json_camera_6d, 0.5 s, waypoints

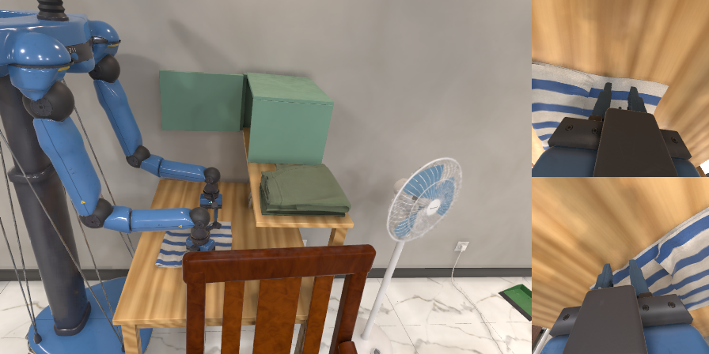R -242 326 1248, -7 84 55, -91 -28 31, 32. L -249 191 1500, -9 88 47, 99 3 13, 32. Base. Camera 932, 10 -87 -47
{"right": {"position": [-0.242, 0.326, 1.248], "rotation": [-0.414, 0.475, -0.777, -0.908, -0.278, 0.314], "gripper": 0.032}, "left": {"position": [-0.249, 0.191, 1.500], "rotation": [-0.104, -0.482, 0.870, 0.991, 0.028, 0.134], "gripper": 0.032}, "base": [0.000, 0.000, 0.000]}

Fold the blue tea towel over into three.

{"right": {"position": [-0.179, 0.313, 1.275], "rotation": [-0.048, 0.484, -0.874, -0.993, -0.118, -0.011], "gripper": 0.032}, "left": {"position": [-0.194, 0.192, 1.497], "rotation": [-0.104, -0.482, 0.870, 0.991, 0.026, 0.133], "gripper": 0.032}, "base": [0.000, 0.000, 0.000]}
